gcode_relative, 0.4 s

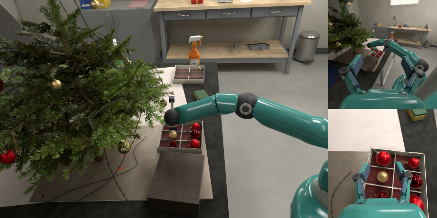R 667 -515 900, 12 -73 -67, -99 -16 -1, 66. L 251 100 1298, 40 -91 -7, -91 -40 -5, 96. Camera 520 467 1690, 15 -80 -58, -99 -13 -8

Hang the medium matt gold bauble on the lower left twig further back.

T1 G91 G1 X1.2 Y49.3 Z2.6 A-8.7 B-4.6 C-8.3 S66.4
